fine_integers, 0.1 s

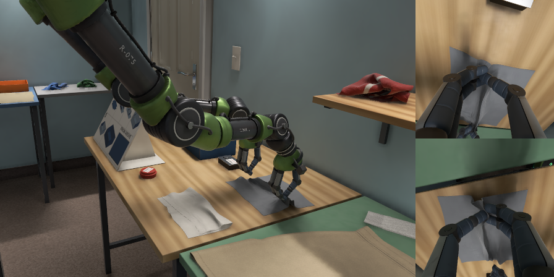R 709 -105 41, 0 0 -100, -99 10 0, 0, tips 0 -4 141, 12 8 144, -12 8 144. L 718 92 44, 0 0 -100, 100 7 0, 0, tips 0 -1 142, 12 -3 145, -12 -3 145. Base. Camera 22 -824 537, 47 82 -32, 87 -49 3
70916,-10471,4142,-21048,23275,52,0,0,-408,14059,1151,813,14407,-1152,754,14372,71785,9168,4426,21371,22965,9,0,0,-114,14165,1152,-295,14451,-1151,-300,14522,0,0,0

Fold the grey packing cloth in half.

70694,-10467,5269,-21050,23278,59,0,0,885,13448,1151,-315,13907,-1151,-430,13869,71503,9167,5424,21387,22972,-18,8,0,-1721,13214,1152,1120,13701,-1151,1224,13706,9,15,0
